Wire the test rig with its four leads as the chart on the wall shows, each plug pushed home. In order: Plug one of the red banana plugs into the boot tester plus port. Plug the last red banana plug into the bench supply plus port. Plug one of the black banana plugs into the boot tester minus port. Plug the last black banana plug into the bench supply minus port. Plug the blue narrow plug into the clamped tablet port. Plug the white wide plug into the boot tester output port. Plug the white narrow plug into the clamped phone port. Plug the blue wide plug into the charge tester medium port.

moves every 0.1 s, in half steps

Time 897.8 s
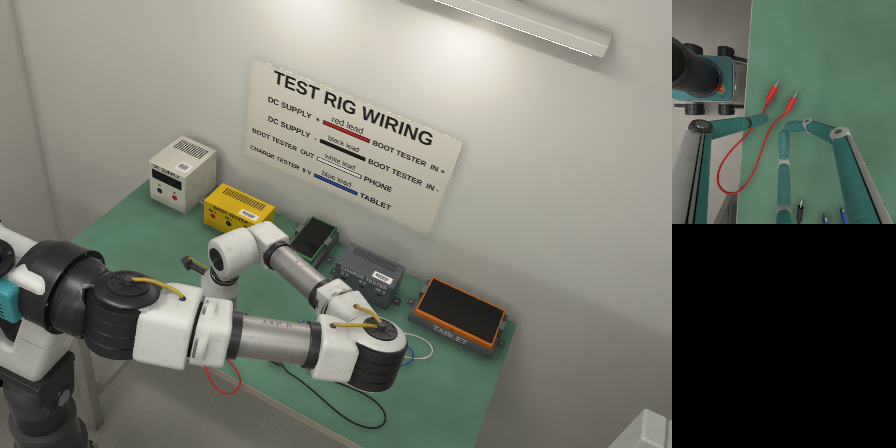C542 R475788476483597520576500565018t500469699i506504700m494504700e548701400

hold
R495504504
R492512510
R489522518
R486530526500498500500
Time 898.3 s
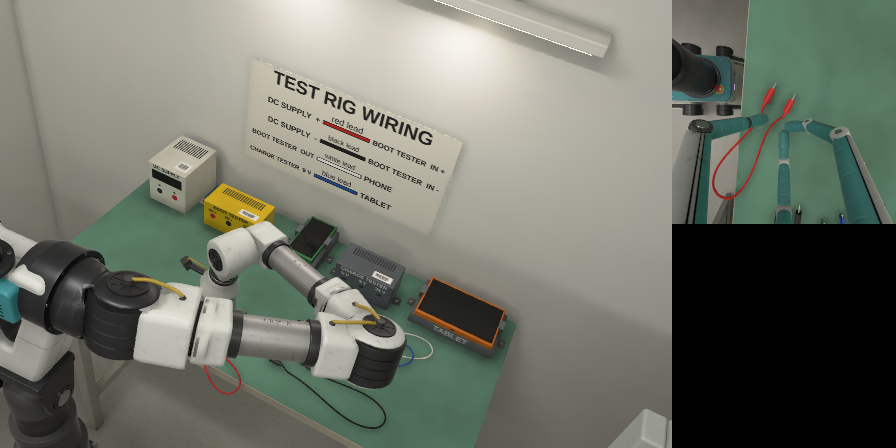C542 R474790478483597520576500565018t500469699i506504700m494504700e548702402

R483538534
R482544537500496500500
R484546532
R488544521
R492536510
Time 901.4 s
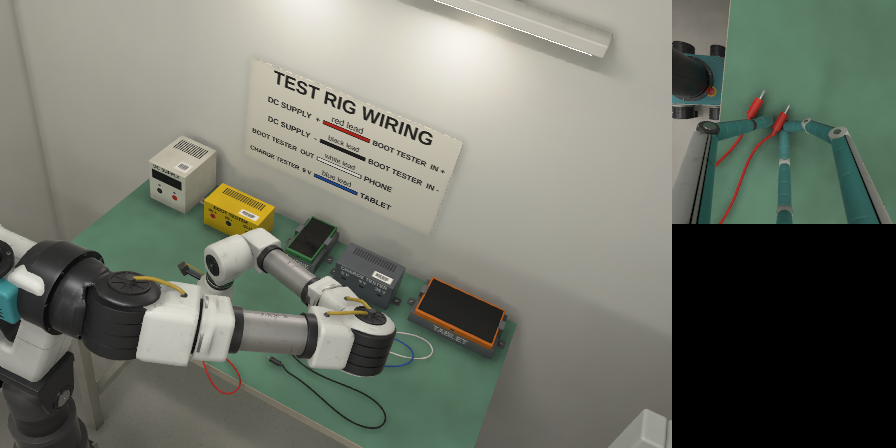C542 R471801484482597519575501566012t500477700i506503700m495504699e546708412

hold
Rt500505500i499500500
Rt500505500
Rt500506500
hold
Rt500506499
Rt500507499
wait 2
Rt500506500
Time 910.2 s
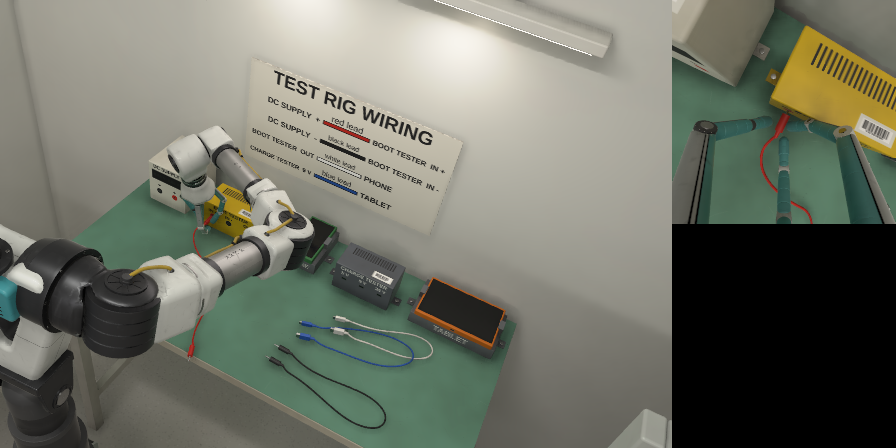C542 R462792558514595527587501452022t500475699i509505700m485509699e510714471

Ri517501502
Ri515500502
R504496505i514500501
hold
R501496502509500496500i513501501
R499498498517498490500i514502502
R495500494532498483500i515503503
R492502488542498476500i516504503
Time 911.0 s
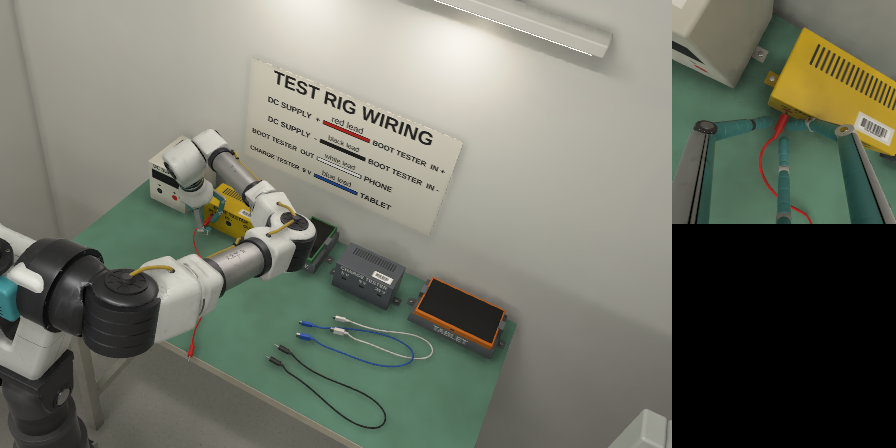C542 R463792558518592534588501452023t500475699i511505699m485509699e512714470

R488506484553496471500i516506504
R484510481560496468500i514508503
R483510482559496470500i507508501
R483508483552496474500i499506499e489522501
R480506485545498479500i490500497e478488524
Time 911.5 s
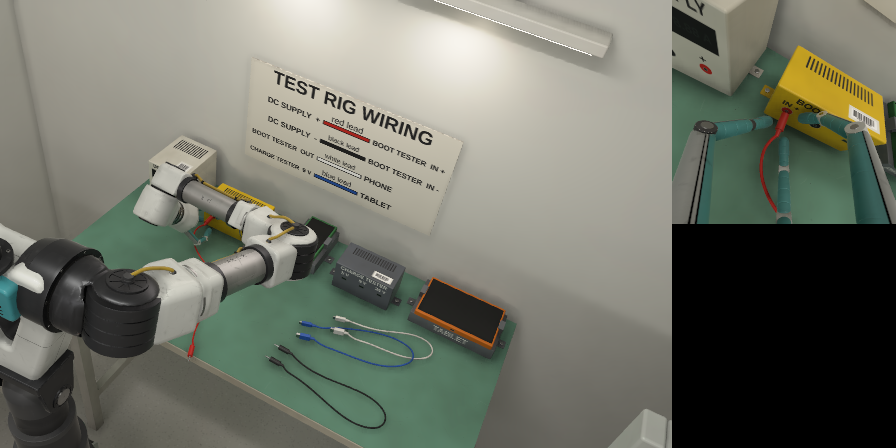C542 R462793557533569564589501454035t500475699i525515702m485509699e513718468

R478508486541498479500t500499500i490495498e444420570
R481510487541498479500t500498501i494494499e397374605
R490510487542498476500e351360620
R499508489542500476500e330390605
R505506491540500477500e332436580
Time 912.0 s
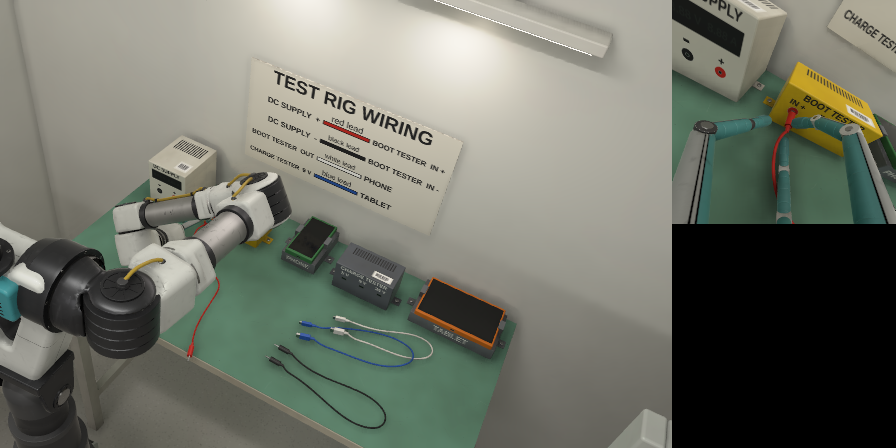C542 R459794556539543581590501456029t500473699i516509700m485509699e493700485

R505500496532500483500e367474551
hold
R501496497
R501498497504502498500
hold
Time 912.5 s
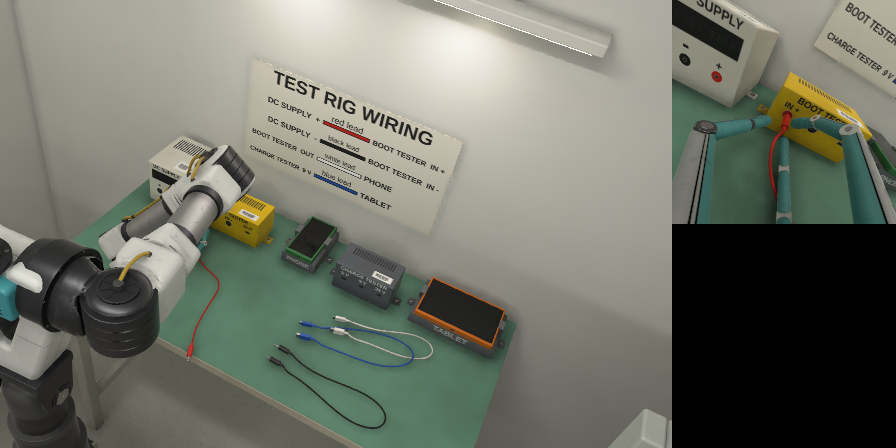C542 R460793556542528587590501457029t500473699i516509699m485509699e477696491

hold
hold
Rt500507501i491495499m509495499
hold
Rt500508501i491494499m509495499
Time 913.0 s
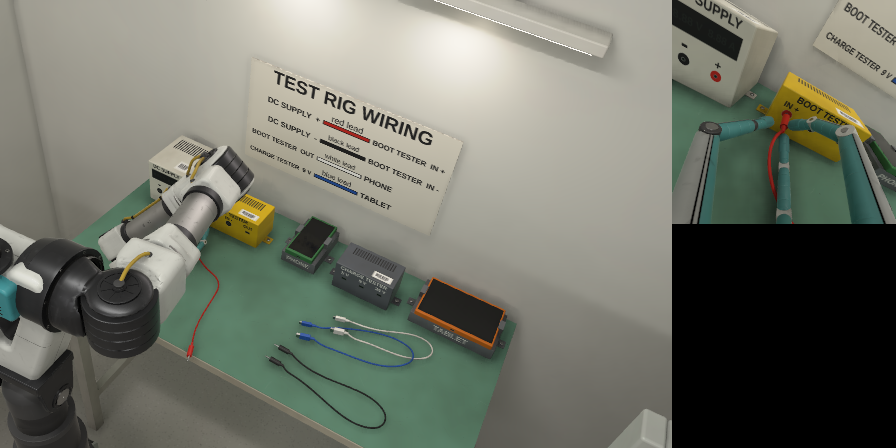C542 R460793556542527587590501456015t500479700i509505699m491505699e477696491

Rt500510499i494496499m506497499
Rt500510499i490494498m506497499
Rt500511498i489494497m508495498
Rt500510498i489494496m510494497
Rt500511498i488493495m512493496
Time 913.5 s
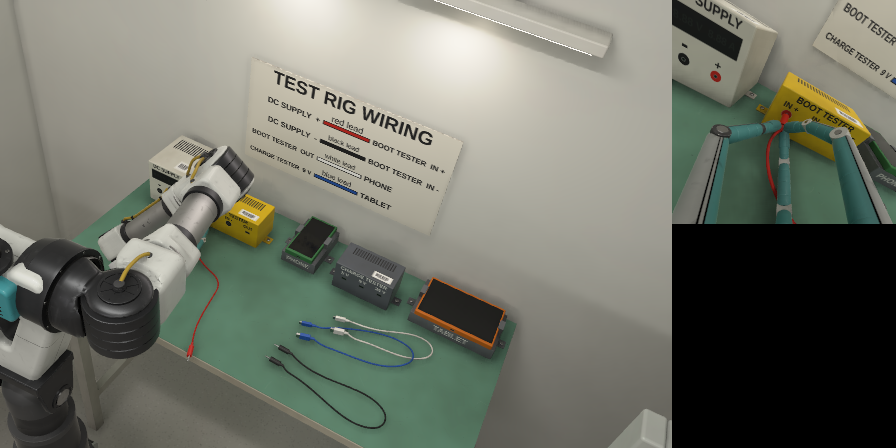C542 R460793555542527587590501456002t500489700i505503699m495503699e477696492

Rt500512497i487492494m513492494
Rt500514496m512492494
Rt500516494i488490494m512491494
hold
hold
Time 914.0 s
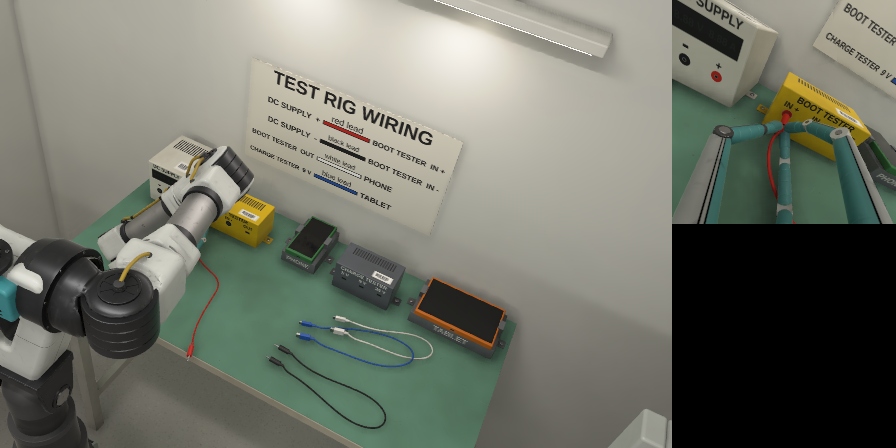C542 R460793555542527587590501456002t500491700i505504699m495504699e476696492

R499496503
R499494503
R501492506
R502494510
R504496514
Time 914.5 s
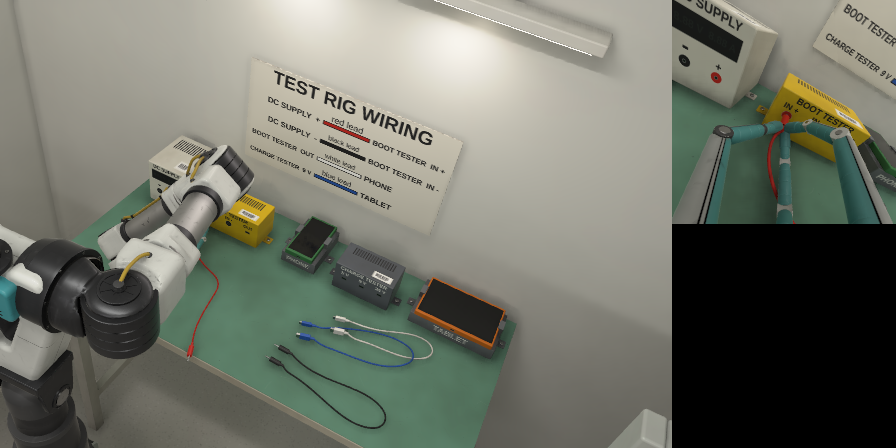C542 R460792556542528586590501456002t500491700i505504699m495504699e477696492

R505496515
R508496516t500506498m503496498
R509496520t500510496m504494496
R510496522t500514495m505492496
R511496524m508490495
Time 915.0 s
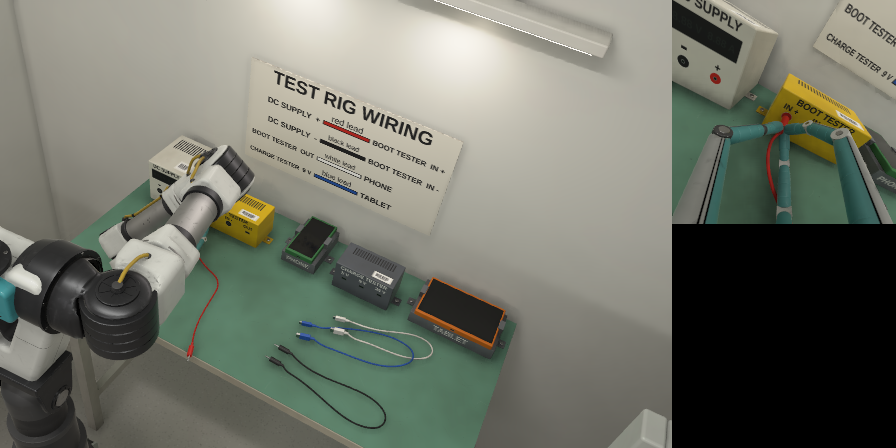C542 R460792556542528586590501456002t500492699i503505698m493504699e477695491

R511498524t500514495i494493497m511489494
hold
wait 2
R512496521
R513496523
R514494525
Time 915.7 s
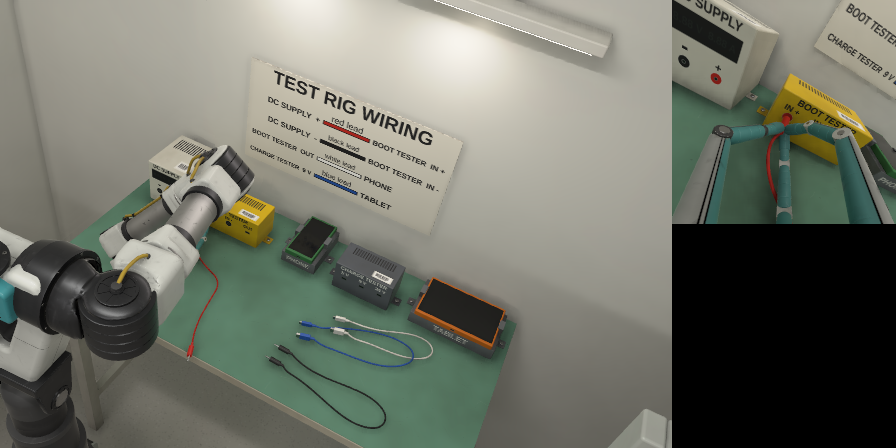C542 R460792557541528587590501457001t500494698i503506697m493505698e477695491

hold
R515494524
hold
hold
hold
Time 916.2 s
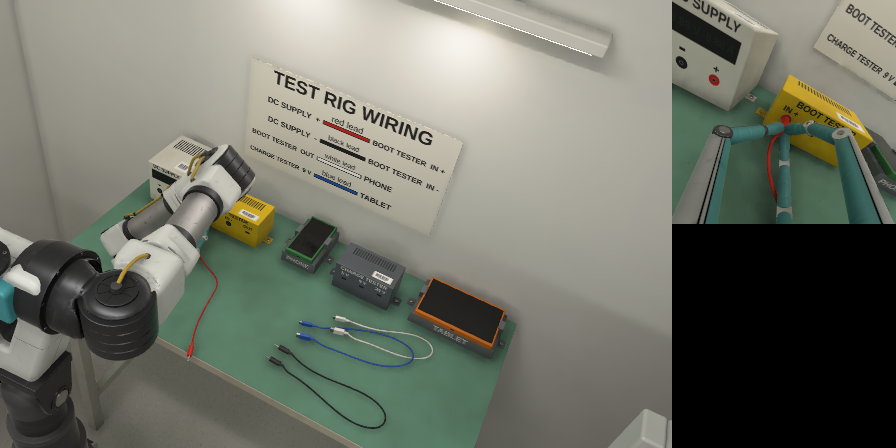C542 R461792558541528587590501457001t500494698i503506697m493505698e478695491

R512496521
R512494521
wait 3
R509494515
R507494510
R504494505
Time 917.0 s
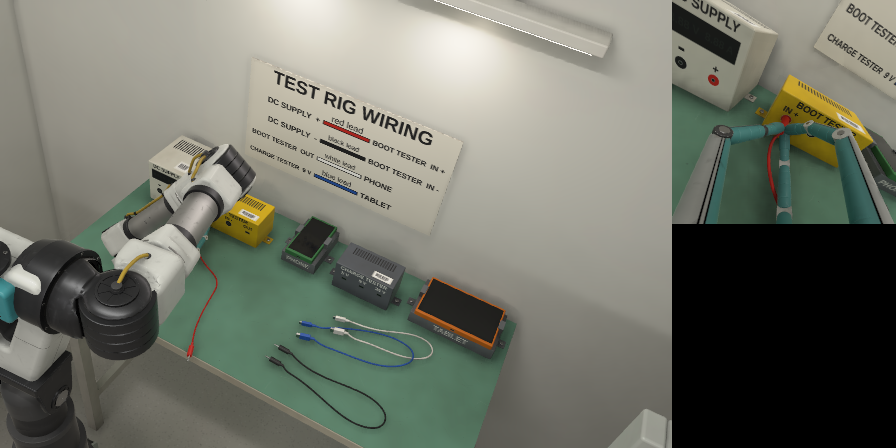C542 R461792558541528587590501457001t500494698i503505697m493505698e478695491

R503494501
R500496500
Rm507495499
Ri494494498m508494499
R501496502t500511496
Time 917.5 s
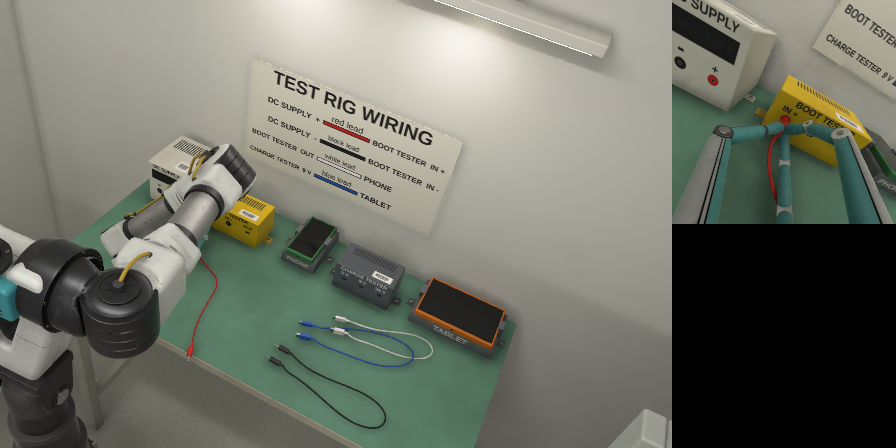C542 R461792557542528587590501456001t500494699i503505698m494505700e478695491

Ri495494498m510491497
Rm511488494
Rt500492500i507504500m504494496
Rt500495498i506504499m499497497
Rt500495498i505504498m495500498
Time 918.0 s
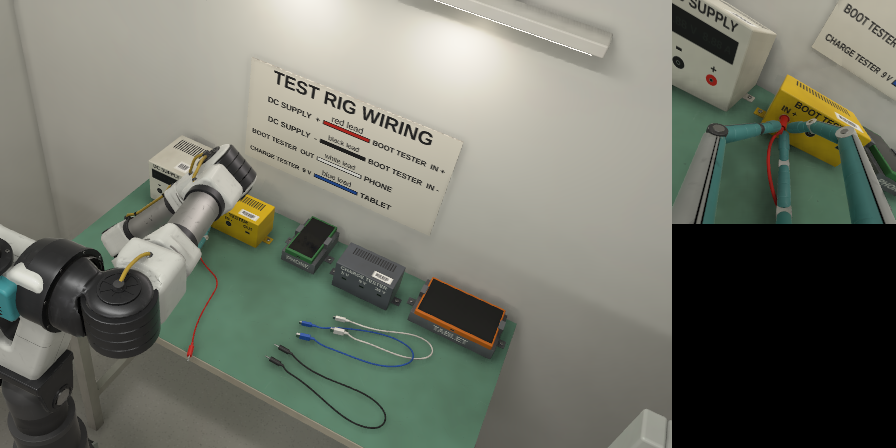C542 R461792557542528586590501456008t500488697i508508697m493504698e478695491

Rt500495498i504503500m493503500
Rt500492500i501501501m492506503
Rt500488502i500500502m496505503
Rt500486503i500498502m501501502
Ri501498501m503498499
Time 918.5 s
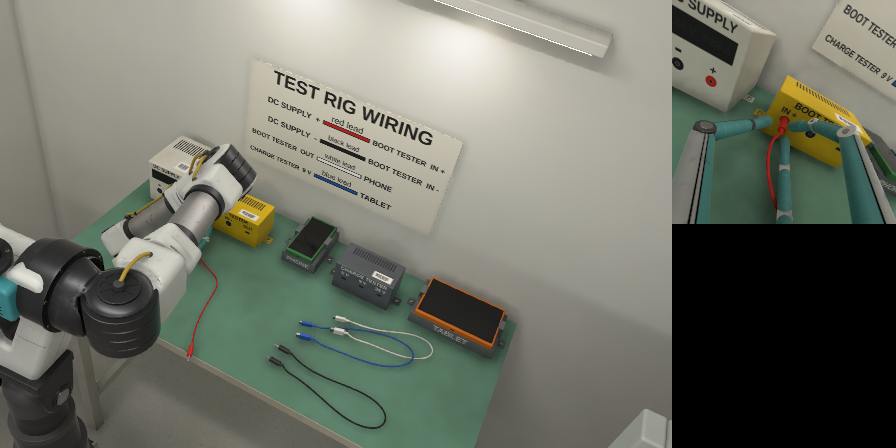C542 R461792558542527587590501456025t500472699i510508699m486509701e478695491

Rm503497499
Rt500498500
Ri501499501
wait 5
R488490484498508501500
R479484468495516504500
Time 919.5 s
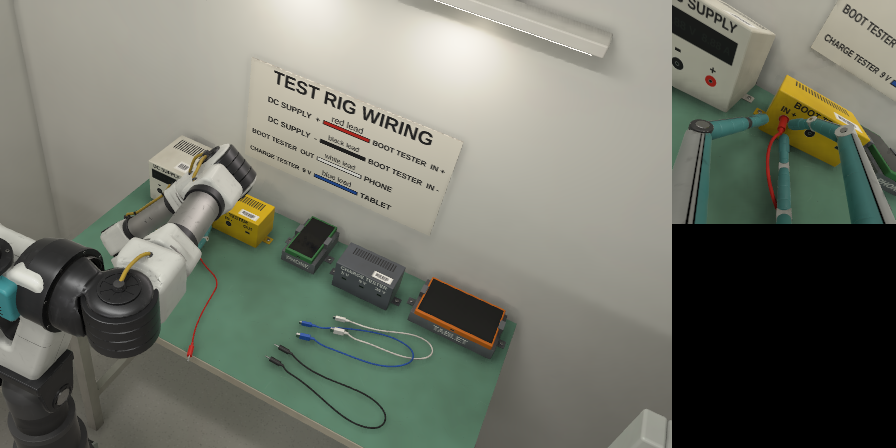C542 R461791557543528586589501455026t500469699i512507700m489507700e478695491

R472474462493530508500
R471468465489544514500
R474462472486558517500
R477460475483568521500
R484466466481574522500e472500506
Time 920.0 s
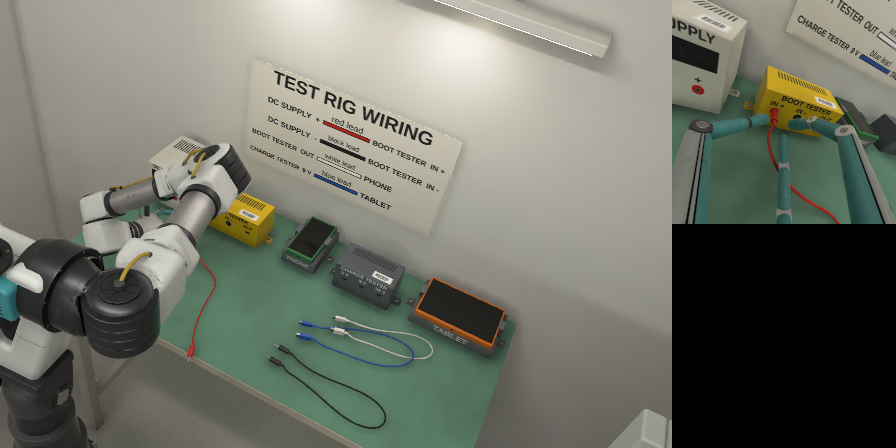C542 R458786549565540565569504428026t500469699i512506700m489506700e475695492

R488476450481576522500e472496506
R493484437481576522500e472492506
R497488431482576524500e480492505
R501490427488576526500e488480503
R505490425493578528500e496470502
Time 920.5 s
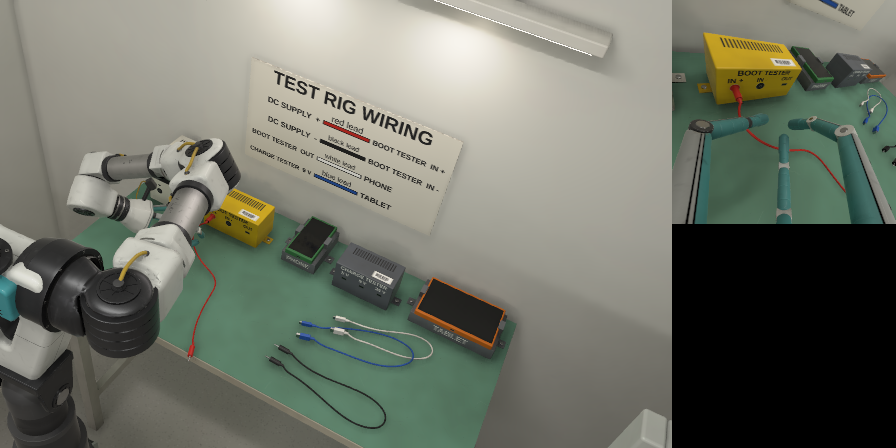C542 R458785534579557522525503403026t500469699i512506700m489506700e470694493

R507490424497578528500e514472498
R507490424502578528500e534474493
R509492423505578529500e558486486
R511492424507578530500e569480481
R512492422507578530500e583478475
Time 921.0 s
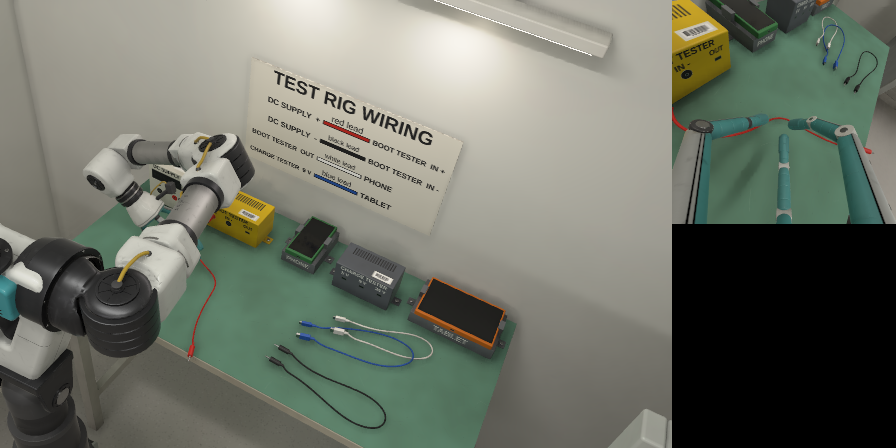C542 R460784517568572484473505404026t500469699i512506700m489506700e477689492

R514492421507578530500
R513492419508578527500
R515492418512578525500
R514492416516578521500
R515492414522578519500
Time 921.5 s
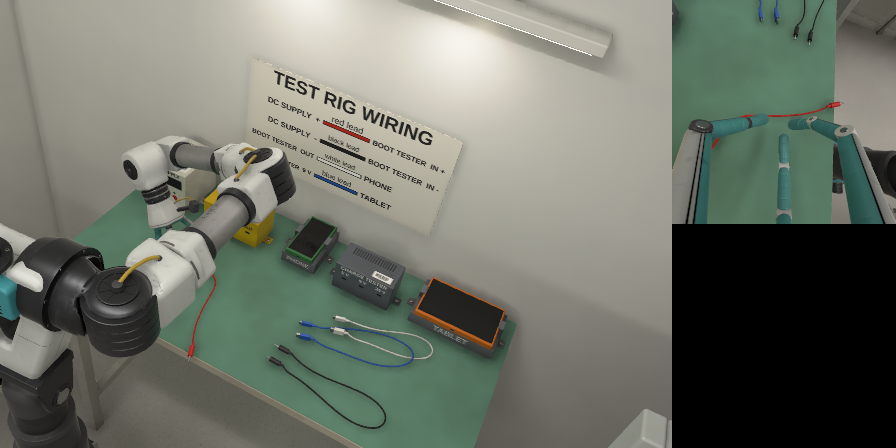C542 R461784500540584463428503430026t500469699i512506700m489506700e498687483

R514492412525578515500
R513492410526578512500
R513496408526578512500e624512392
R510502407526576512500
R508512408523570511500
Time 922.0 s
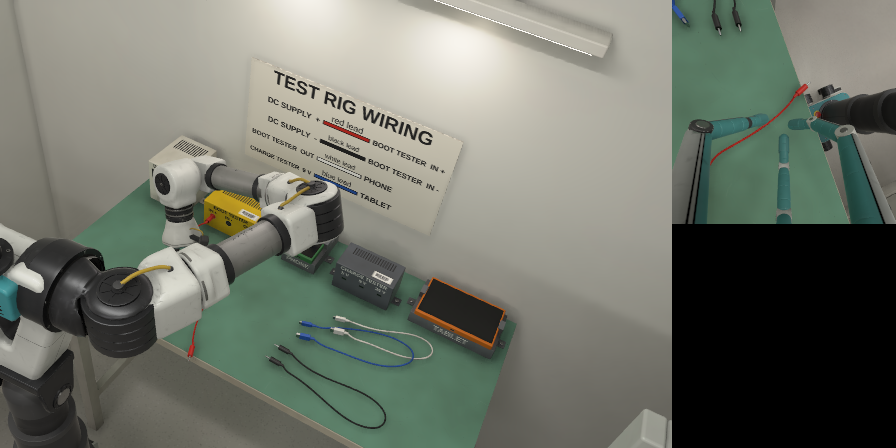C542 R462785483513593466403504476026t500469699i512506700m489506700e522688465

R506520413520562510500
R501522427515550508500
R500518443512538508500
R499512465508524503500
R498506481
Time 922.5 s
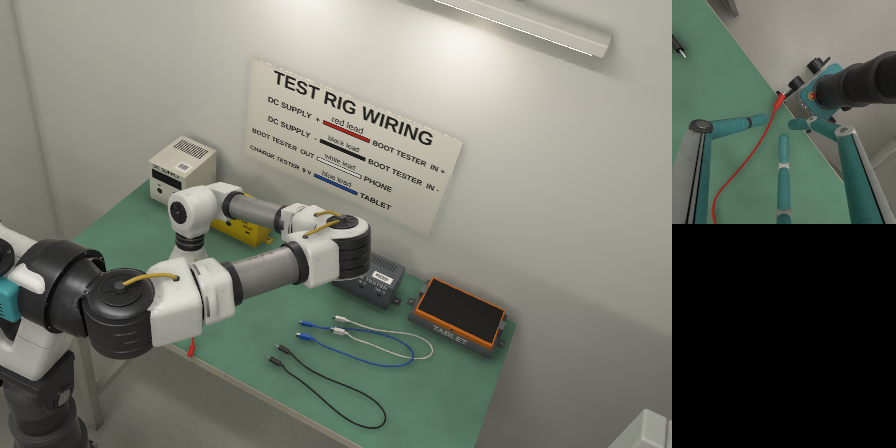C542 R462789471499597474400501505026t500469699i512506700m489506700e535691448

hold
R497498497500502500500
R497498499
hold
Ri494497500m506497500
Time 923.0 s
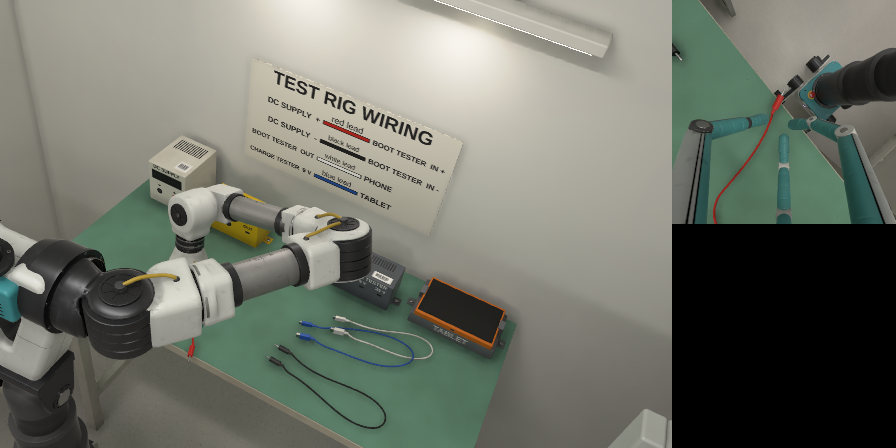C542 R462789471499597474400500506025t500469699i511506700m489506700e535691447

hold
hold
hold
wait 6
R499504494
R501512488500498500500
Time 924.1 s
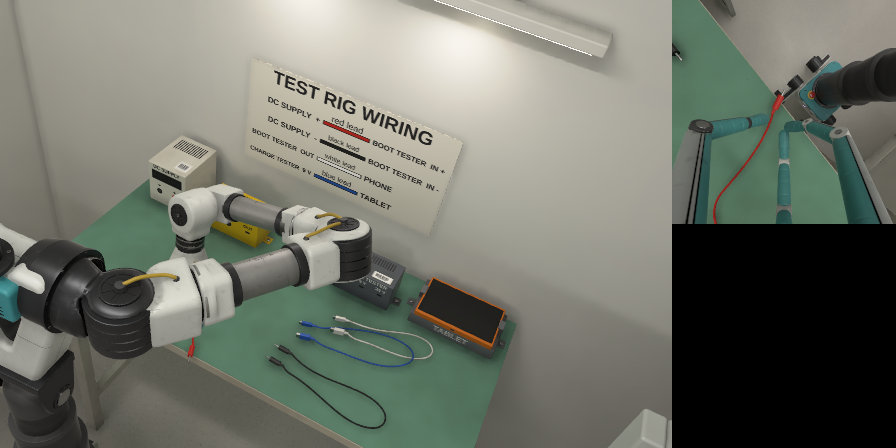C542 R462789471499597474400500506017t500469699i506504700m494504700e535691447

R504522480
R504530476500496500500
R506538471500494500500
R507544468500494500500
R505546473
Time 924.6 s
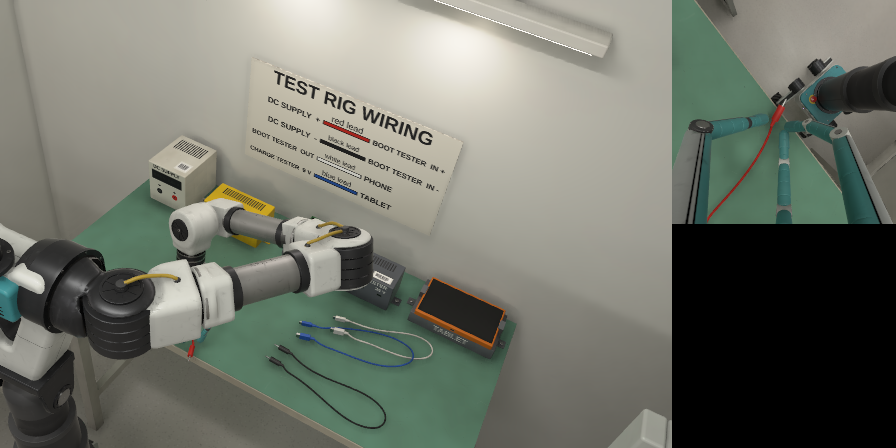C542 R464796466499596474400500503017t500469699i506504700m494504700e537695445

R504542480500496500500
R501534488
R499526494e501508497
R497516499
hold
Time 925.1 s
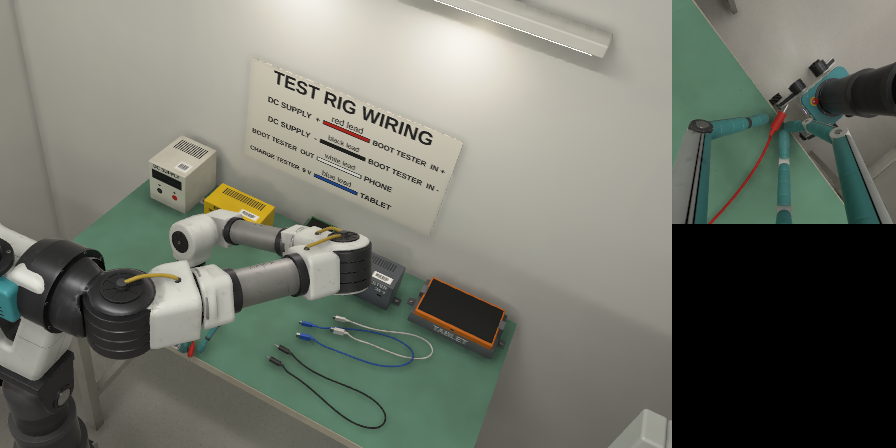C542 R464801464500597474400500502016t500469699i506503700m496503698e536697445

Rt500500501m498501502
Rm497502503
Rt500501502
Rm496501503
Rt500503500i496498500m501499501
R498510496t500507499i495498499m502498500
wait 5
Rt500502499m500499500
Rt500511497i485492493m511492495
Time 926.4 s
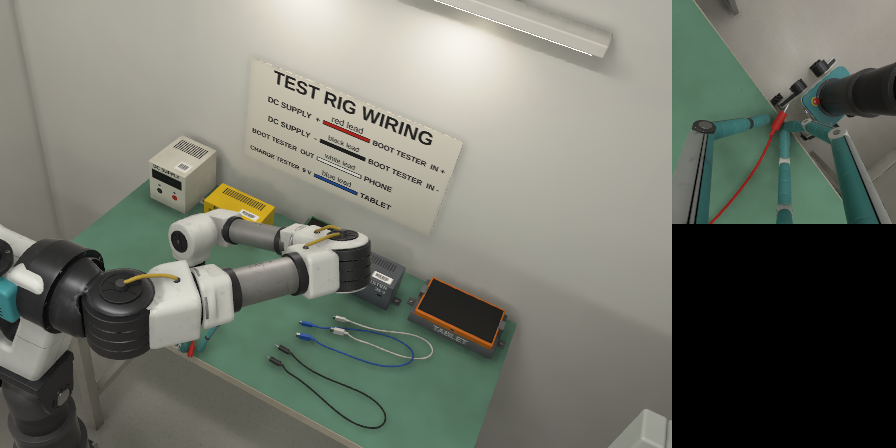C542 R464801465500597474400501502015t500471700i506503701m496503699e536697445

Rt500521494i474485486m522486489
Rt500527491i466481480m530482483
Rt500519494i467483482
Ri467483482
hold
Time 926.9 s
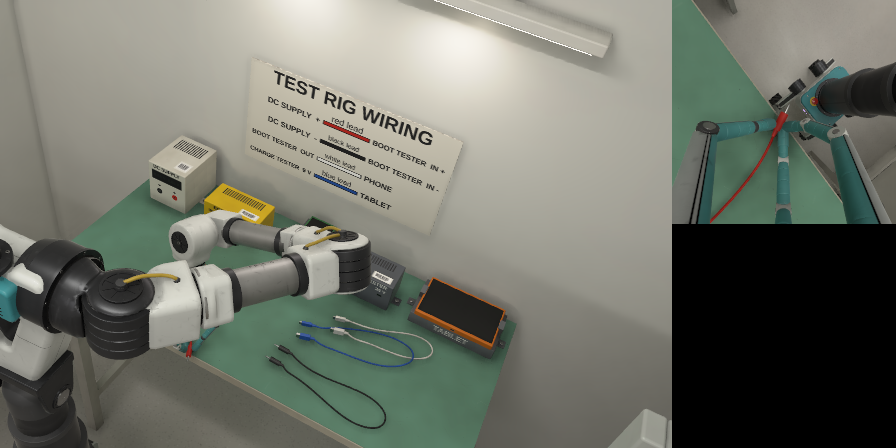C542 R464802464499597474400500502004t500481697i504500699m498500697e536697445

hold
R502486499500496500500
R506466504500490500500
R513442518500476500500t500518494
R520424535500462500500t500511497i475489488m521490490
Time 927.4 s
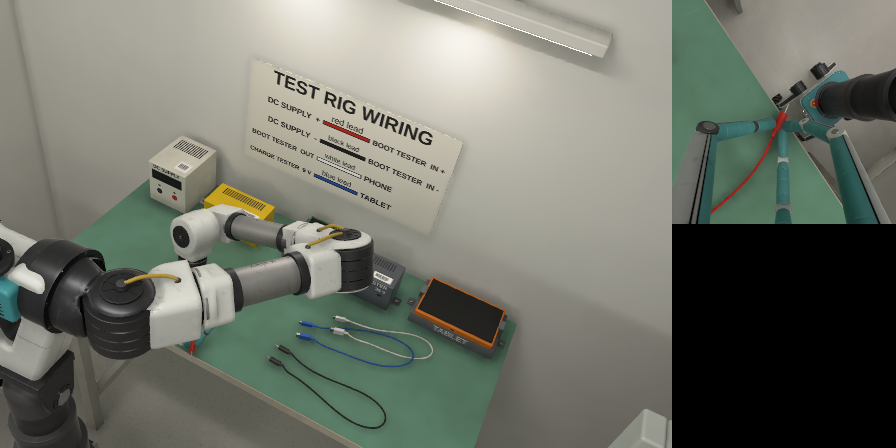C542 R466797466501597474400499495005t500481697i504499699m498500697e537695444

R531414552499446498500
R534414564499434498500
R526428565499426498500
R513444562499422498500e477456537
R503460558499420498500e468464546
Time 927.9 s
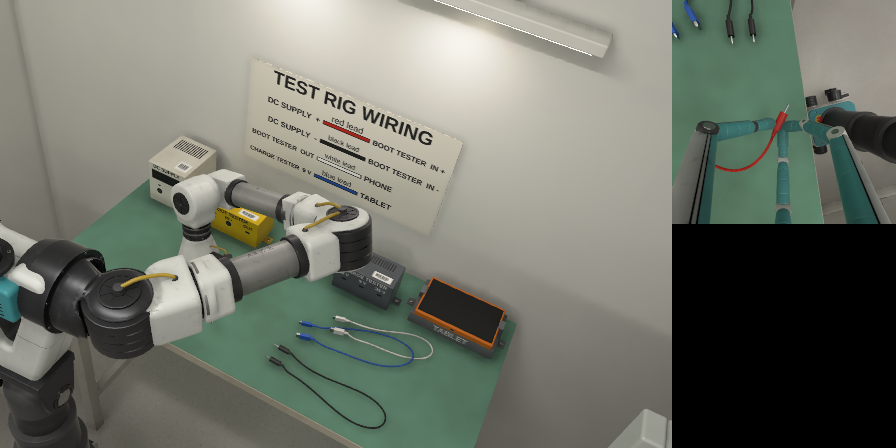C542 R472783478512596477412500452005t500480697i504500699m497500698e534686449

R497468554499420498500
R494472554499420498500
R491474553499422498500t500512496i474488487m522489489
R491476553501422497500t500511497i475489488m521490490
R491476553501422497500
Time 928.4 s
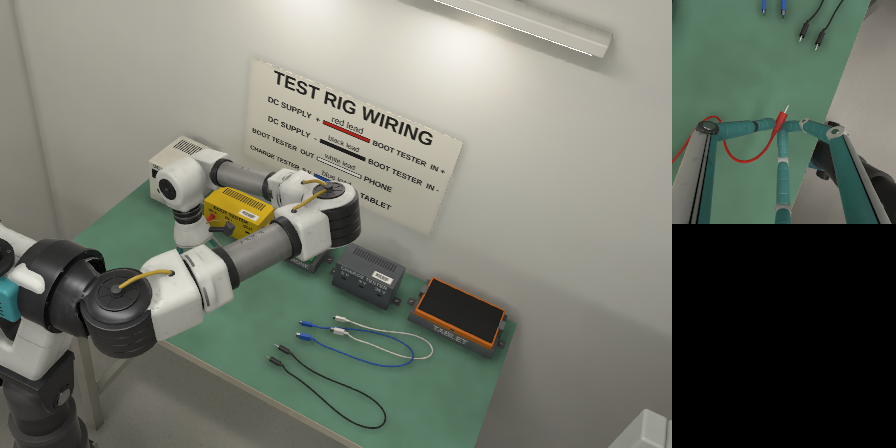C542 R472778489523596486449500414005t500480697i504499699m497500698e528681457

R493476552501422497500
R491474553501420497500e486472513
R484478556501420497500t500512497e482476517
R471484562502420499500e477478522
R453494570500420500500
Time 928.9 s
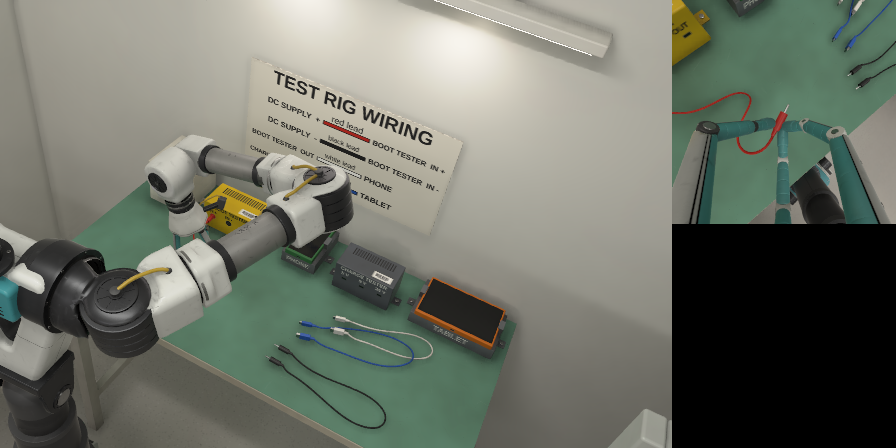C542 R470774501528596500500500400005t500480697i504499699m497500698e524676462

R438498580502422499500
R426502583502422499500
R423506586502422499500
R421506585502420499500
R421508587502422499500
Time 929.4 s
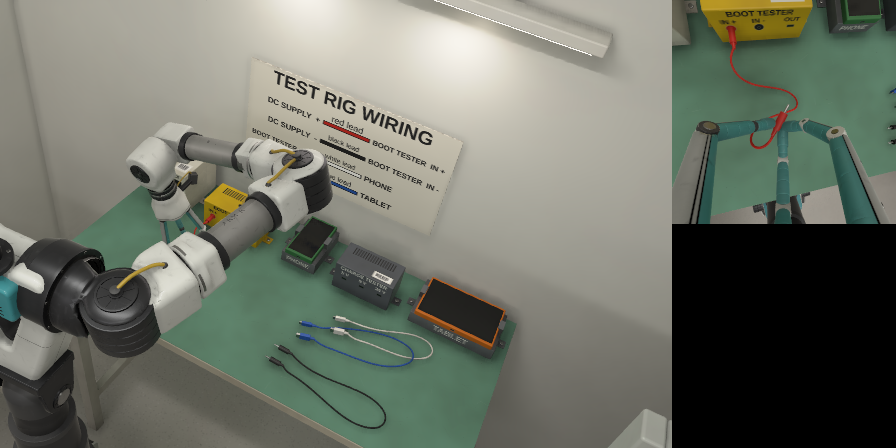C542 R456775518525596514550500414005t500480697i504499699m497500698e514676471

R414512591502430499500
R405520595502440499500e431516552
R393528598502454499500
R390534600502466499500t500513496i473488487m523489489
R390540600503476501500t500516495i471486485m526487487
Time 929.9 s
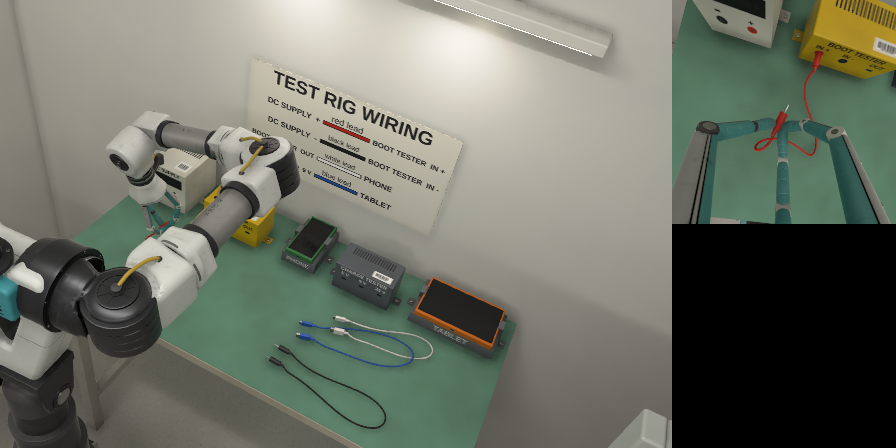C542 R437780538519596522577499436005t500480697i504499699m497499698e499680482

R399542602503480501500t500518494i468484482m529485485
R435548596503480501500t500520493i466484481m530485484
R471550590503480501500i466484481
R501548572503484501500
R514538555503486501500
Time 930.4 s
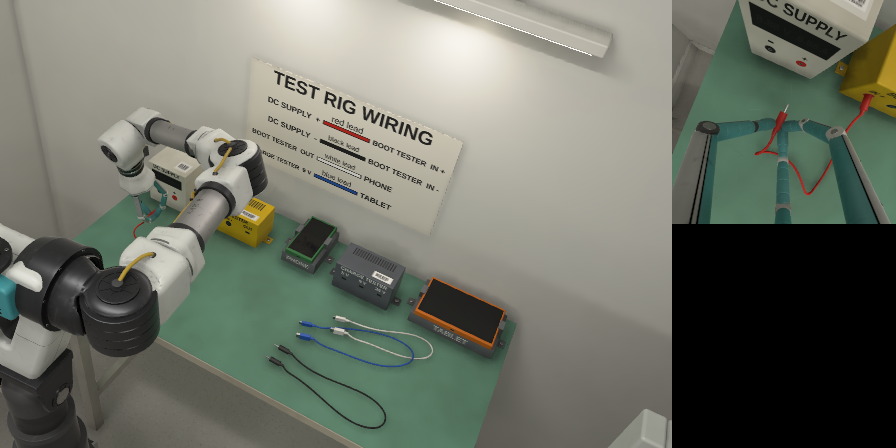C542 R427790556516596524584500446005t500480697i504499699m498499698e484689489

R513524533
R508512516t500512497i474488488m522489490
Ri475489488m521490490
hold
hold
hold
